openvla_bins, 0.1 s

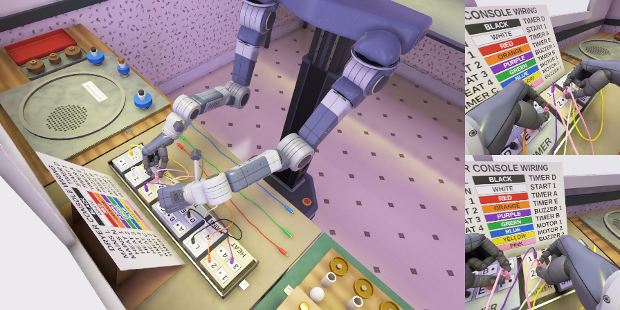R -247 63 994, 3 96 29, -99 8 -15, 0, tips 14 37 124, 16 59 125, 7 44 64, -10 43 57, -22 42 52. L -195 116 955, -22 9 97, 95 -23 23, 0, tips 14 -36 124, 17 -57 126, 7 -45 62, -10 -43 56, -22 -42 51. Base. Camera 920, 7 -62 -78

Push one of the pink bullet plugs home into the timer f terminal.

128 129 129 128 128 128 0 128 128 128 128 128 128 128 128 128 128 128 128 128 128 128 128 129 129 128 128 128 0 128 128 128 128 128 128 128 128 129 128 128 128 128 128 128 128 128 128
